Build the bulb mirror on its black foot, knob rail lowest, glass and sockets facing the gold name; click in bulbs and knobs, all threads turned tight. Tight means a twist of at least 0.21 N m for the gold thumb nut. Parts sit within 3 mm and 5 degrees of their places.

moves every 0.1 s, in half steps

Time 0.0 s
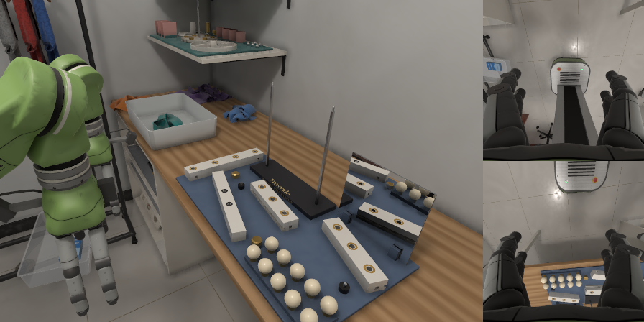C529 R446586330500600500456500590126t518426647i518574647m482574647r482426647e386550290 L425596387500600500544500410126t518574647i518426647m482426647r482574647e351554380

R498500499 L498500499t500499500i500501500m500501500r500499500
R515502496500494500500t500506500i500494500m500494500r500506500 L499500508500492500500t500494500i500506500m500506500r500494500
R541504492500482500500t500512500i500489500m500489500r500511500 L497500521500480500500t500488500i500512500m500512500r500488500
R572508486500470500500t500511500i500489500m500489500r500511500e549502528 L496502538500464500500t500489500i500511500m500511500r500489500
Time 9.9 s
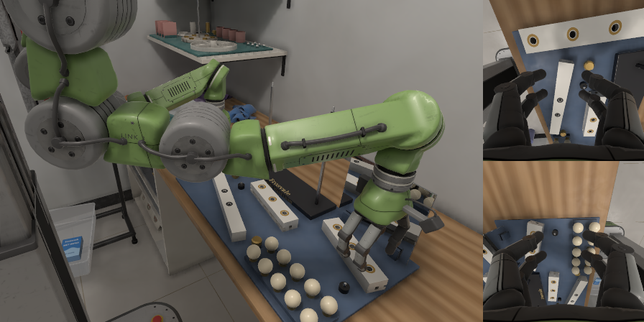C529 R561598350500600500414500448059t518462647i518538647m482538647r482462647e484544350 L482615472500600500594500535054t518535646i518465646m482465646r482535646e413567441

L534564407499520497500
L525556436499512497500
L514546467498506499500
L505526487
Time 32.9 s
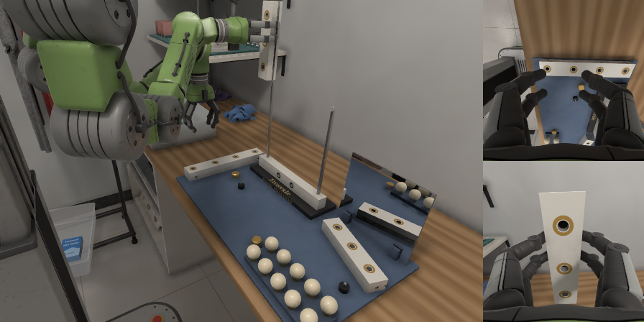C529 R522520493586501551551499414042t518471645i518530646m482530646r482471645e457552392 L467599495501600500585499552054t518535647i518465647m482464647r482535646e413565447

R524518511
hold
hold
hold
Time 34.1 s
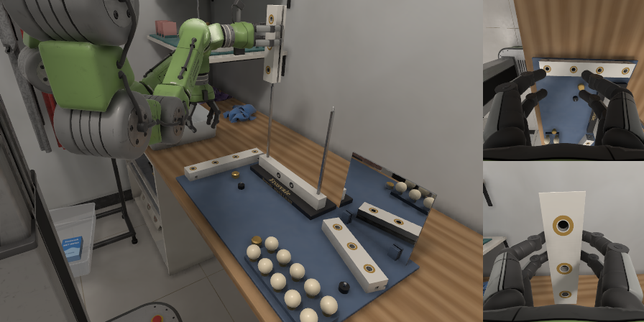C529 R525524495586499552552500414042t518471645i518530646m482530646r482471645e459553392 L467599495501600500585500552054t518535647i518465647m482464647r482535646e413565447

R501510494503500499500
R500508496
R499508497
R499508497
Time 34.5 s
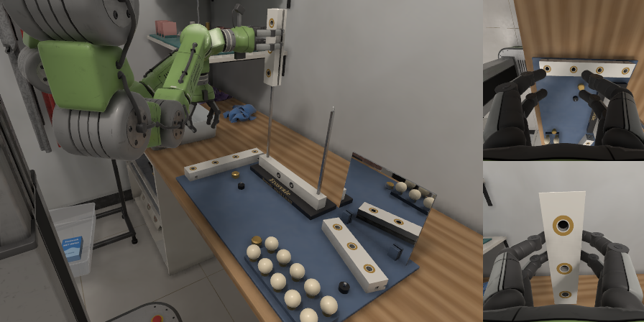C529 R525526494585499552552500414042t518471645i518530646m482530646r482471645e459555391 L467599495501600500585500552054t518535647i518465647m482464647r482535646e413565447

R499510497
R497510496
R498508495
R500506496
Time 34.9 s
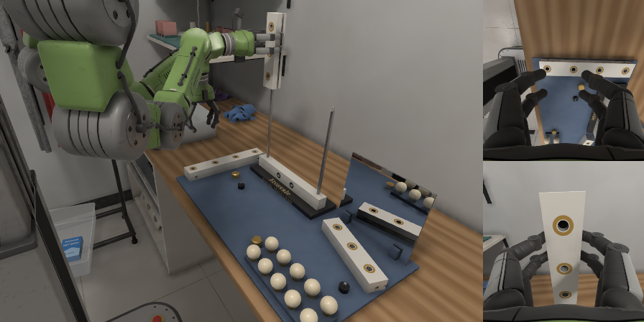C529 R525529494586499552552500414042t518471645i518530646m482530646r482471645e458556390 L467599495501600500585499552054t518535647i518465647m482464647r482535646e413565447

hold
R499500497
hold
hold
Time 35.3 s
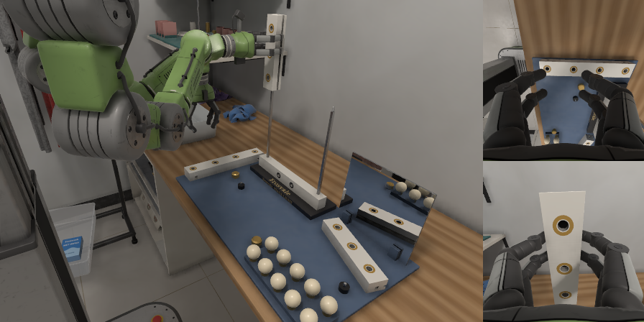C529 R525529494586499552552500414042t518471645i518530646m482530646r482471645e458556390 L467599495501600500585500552054t518535647i518465647m482464647r482535646e413565447

R499520497
R499546497
R499572497
R500584496
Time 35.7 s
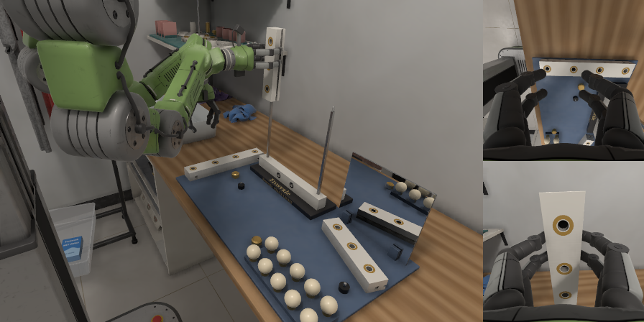C529 R525541495586499552552500414042t518471645i518530646m482530646r482471645e458559388 L467599495501600500585499552054t518535647i518465647m482464647r482535646e413565447

R502592497
R501592498
R501592498
R501592498
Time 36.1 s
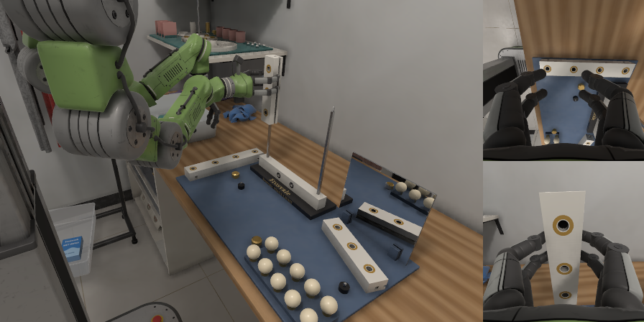C529 R525561495586499552552500414042t518471645i518530646m482530645r482471645e458564386 L467599495501600500585499552054t518535647i518465647m482464647r482535646e413565447

R504592497
R503594499
R503592499
R503590499
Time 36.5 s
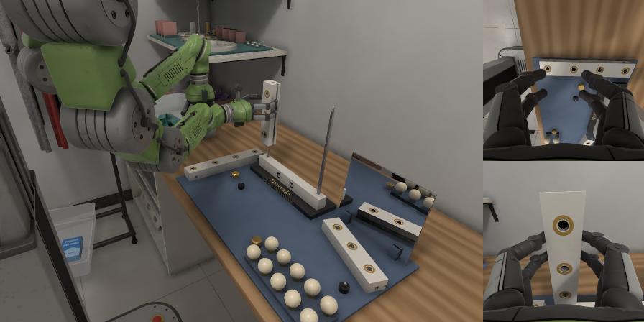C529 R525582495585498552552500415042t518471645i518530646m482530645r482471645e458567387 L467599495501600500585499552054t518535647i518465647m482464647r482535646e413565447

R503576499
R504560497
R504540497
R503526499
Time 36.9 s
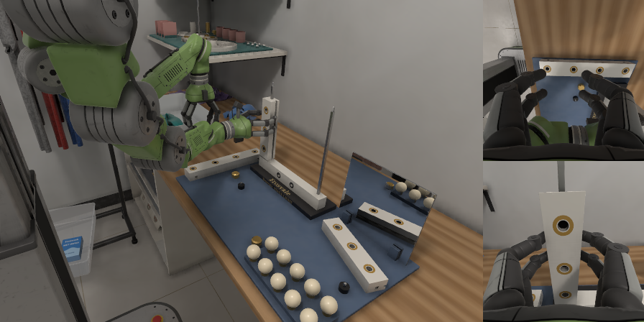C529 R525594494585498552552500415042t518471645i518530646m482530645r482471645e459568390 L467599495501600500585499552054t518535647i518465647m482464647r482535646e413565447

R503510499
hold
hold
hold
R501498498500500500500
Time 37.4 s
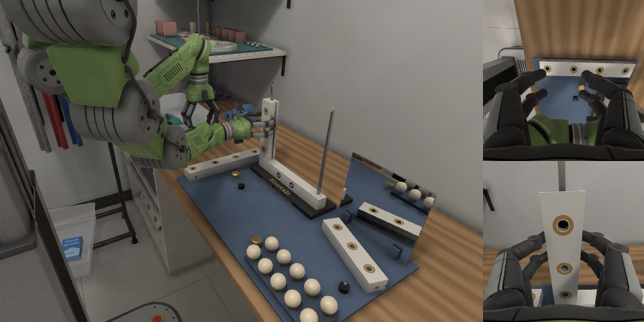C529 R525595495585498552552500415042t518471645i518530646m482530645r482471645e459568391 L467599495501600500585499552054t518535647i518465647m482464647r482535646e413565447

hold
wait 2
R501500498t500526490i500462484m500462484r500537484
Rt500505499i500493499m500493499r500507499
Rt500499500i500500501m500500501r500500501
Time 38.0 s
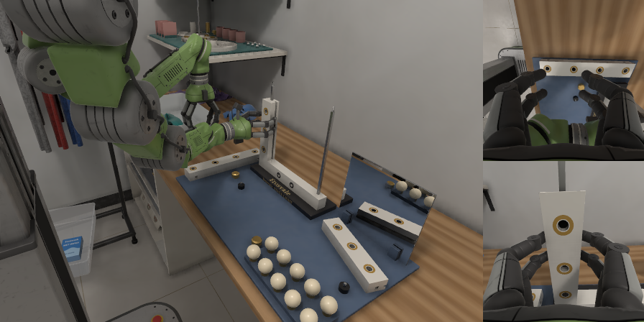C529 R525595495585498552552500415044t518471645i518531646m482531646r482471646e459568391 L467599495501600500585499552054t518535647i518465647m482464647r482535646e413565447

Rt500499500i500501500m500501500r500499500
Rt500499500i500501500m500501500r500499500
Rt500498500i500501500m500501500r500498500
Rt500493500i500506500m500506500r500493500
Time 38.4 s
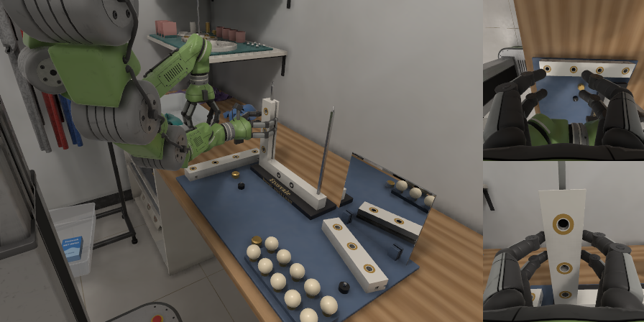C529 R525595495585498552552500415050t518468646i518534647m482534646r482468646e459568391 L467599495501600500585500552054t518535647i518465647m482464647r482535646e413565447

Rt500492501i500507500m500507500r500492500
Rt500495501i500505500m500504500r500494500
Ri500502500
hold
hold
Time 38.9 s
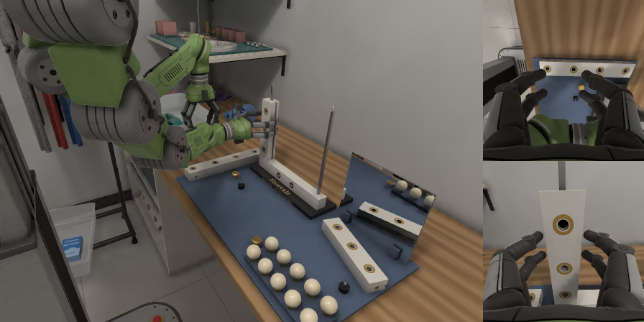C529 R525595495585498552552500415062t518461647i518539647m482539646r482461646e459568391 L467599495501600500585499552054t518535647i518465647m482464647r482535646e413565447

R481500485
R464502470501502503500
R466506451504508509500
R479508435508516518500
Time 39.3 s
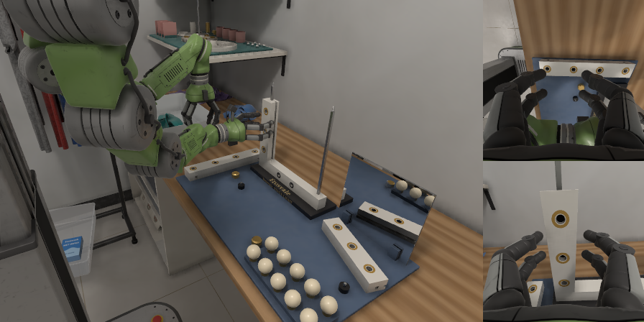C529 R520596489587501550550503413062t518461647i518539647m482539646r482461646e456571385 L467599495501600500585500552054t518535647i518465647m482464647r482535646e413565447

R502516419513526530500
R524520408517534539500
R536524403518540545500
R539526402517540547500
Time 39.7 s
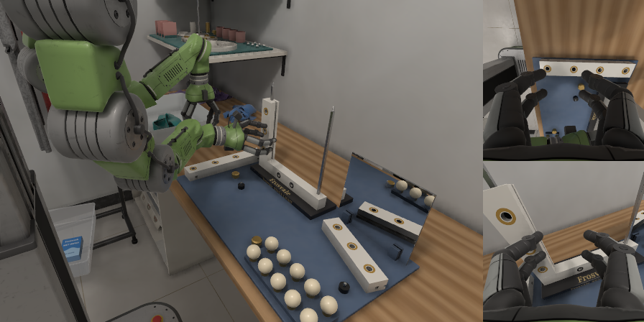C529 R524601470593521531526523406062t518461647i518539647m482539646r482461646e455572376 L467599495501600500585499552054t518535647i518465647m482464647r482535646e413565447

R541524403517540547500
R544524405519542547500
R548524406519542547500
R552522408518540545500
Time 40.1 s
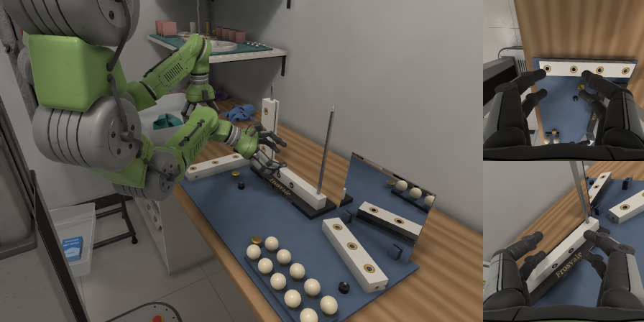C529 R533607449586550509487539409062t518461647i518539647m482539646r482461646e457572370 L467599495501600500585499552054t518535647i518465647m482464647r482535646e413565447

R555522410518540545500
R559524412517540547500
R561524415517540547500
R565522417516540546500
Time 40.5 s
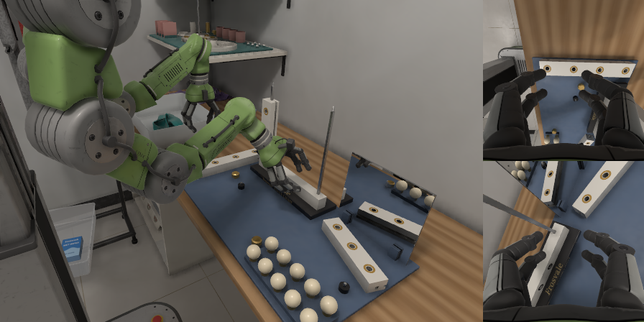C529 R545613430564576496448539424062t518461647i518539647m482539646r482461646e463570368 L467599495501600500585499552054t518535647i518465647m482464647r482535646e413565447

R567524418516538546500
R571524418518538545500
R573524419518540545500
R576524421517540544500
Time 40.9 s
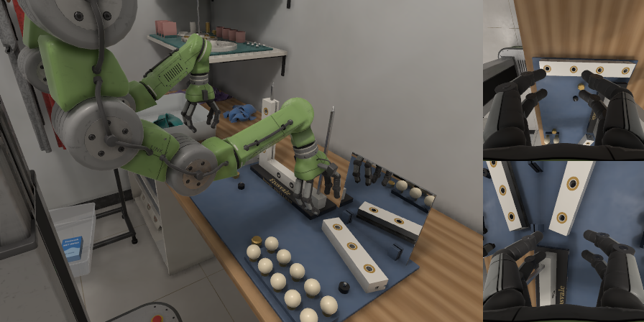C529 R560620413533594493418524448062t518461647i518539647m482539646r482461646e478565371 L467599495501600500585499552054t518535647i518465647m482464647r482535646e413565447

R577524424517538544500
R571524430516534541500
R551526451512524527500
R527528472507512513500
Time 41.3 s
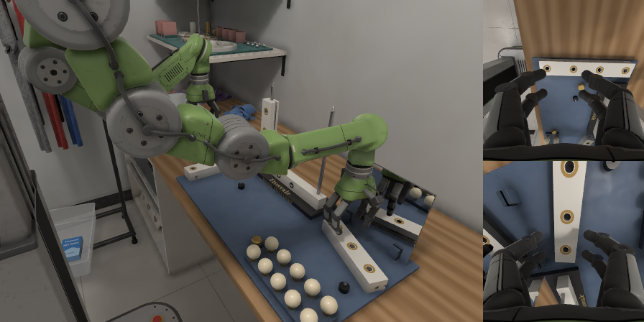C529 R574626399503600499404503472062t518461647i518539647m482539646r482461646e500556370 L468599495501600500585499552054t518535647i518465647m482464647r482535646e413565447

R507518488503506504500
R499504497500502500500
hold
hold
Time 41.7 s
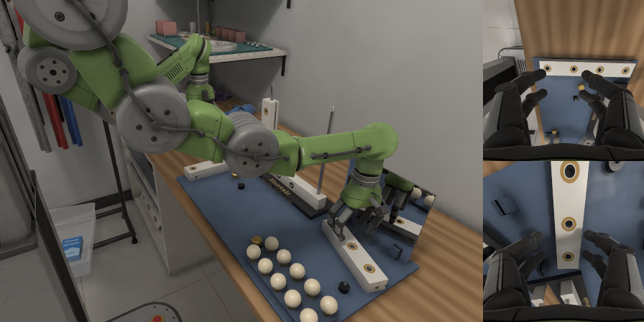C529 R575629397500600500403500474062t518461647i518539647m482539646r482461646e503555370 L467599495501600500585499552054t518535647i518465647m482464647r482535646e413565447

hold
R498498499
hold
hold
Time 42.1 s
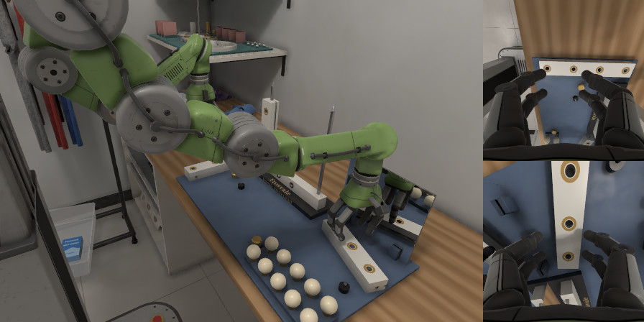C529 R575629398501600500403501474062t518461647i518539647m482539646r482461646e503555370 L468599495501600500585500552054t518535647i518465647m482464647r482535646e413565447

hold
hold
R497500501
hold
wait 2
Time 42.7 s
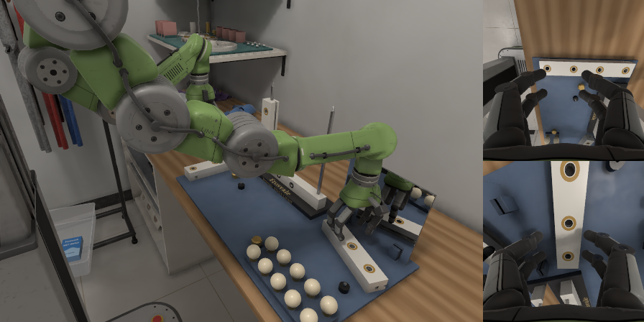C529 R575629398501600500403501474062t518461647i518539647m482539646r482461646e503555370 L467599495501600500585500552054t518535647i518465647m482464647r482535646e413565447

R489510499500502500500
R482526499
R485536498497502501500
R492538498
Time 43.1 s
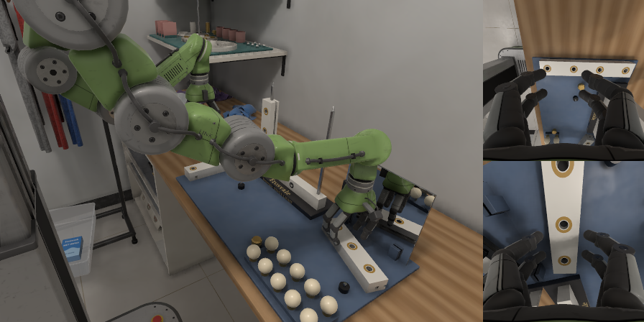C529 R572634398500600499403500475062t518461647i518539647m482539646r482461646e501557370 L467599495501600500585499552054t518535647i518465647m482464647r482535646e413565447

R497532498
R498524499
R498510499
hold
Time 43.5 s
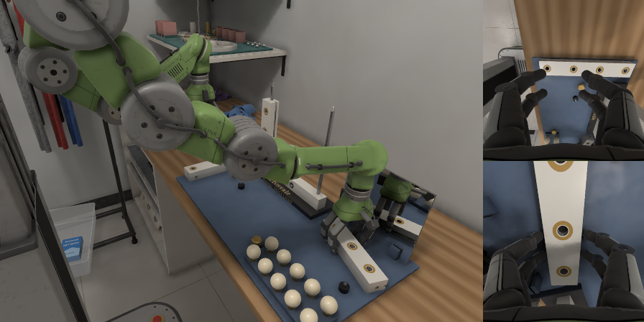C529 R572639398500600499403500475062t518461647i518539647m482539646r482461646e502557371 L468599495501600500585500552054t518535647i518465647m482464647r482535646e413565447

hold
Rt500503500i500497500m500497500r500503500
Rt500508500i500492500m500492500r500508500
Rt500512500i500488500m500488500r500512500
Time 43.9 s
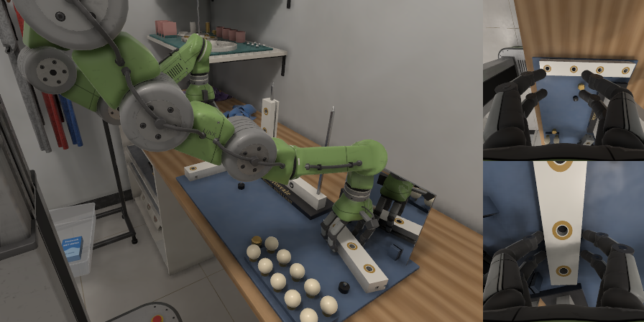C529 R572639398500600499403500475056t518465647i518536647m482536646r482464646e502557371 L467599495501600500585499552054t518535647i518465647m482464647r482535646e413565447

Rt500505499i500493499m500493499r500507499
Rt500518495i500473492m500474492r500526492
Rt500534486i500453477m500453477r500546478
Rt500542478i500444465m500444465r500556465
Rr500555466
Rm500445466
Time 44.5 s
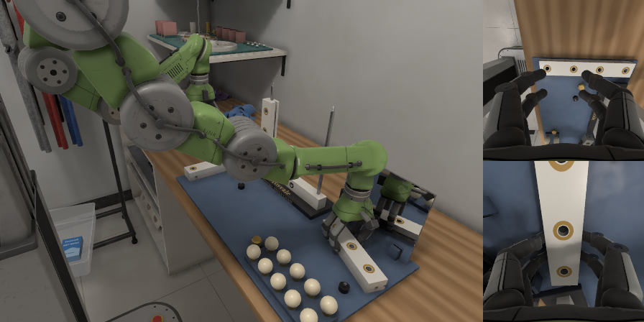C529 R572639398500600499403500475042t518471645i518530646m482530646r482471645e502557371 L467599495501600500585499552054t518535647i518465647m482464647r482535646e413565447

Rt500540479
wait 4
R498496499
hold
hold
R498470499
R497440501501498498500
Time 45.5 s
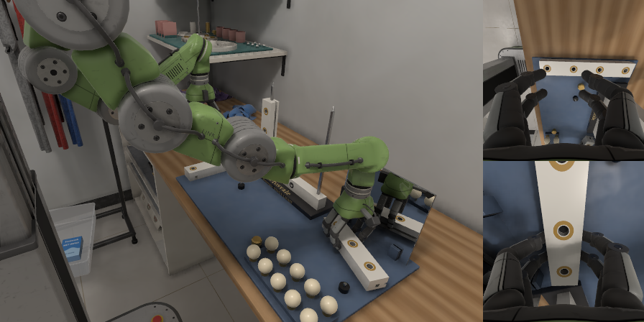C529 R573635398500600499403500475042t519471645i518530646m482530646r482471645e502557370 L468599495501600500585500552054t518535647i518465647m482464647r482535646e413565447

R493418508499488490500
R487406515496478482500
R482394524493466471500
R478390531491456463500
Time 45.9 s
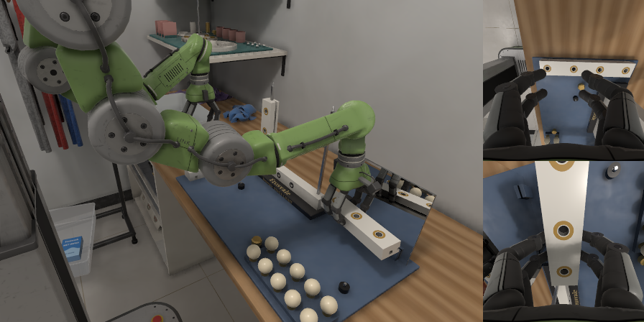C529 R570615402518598499411515457042t519471645i518530646m482530646r482471645e492559369 L467599495501600500585500552054t518535647i518465647m482464647r482535646e413565447

R476388535491452458500
R476390535490450457500
R479394534488452456500
R479400534488454456500
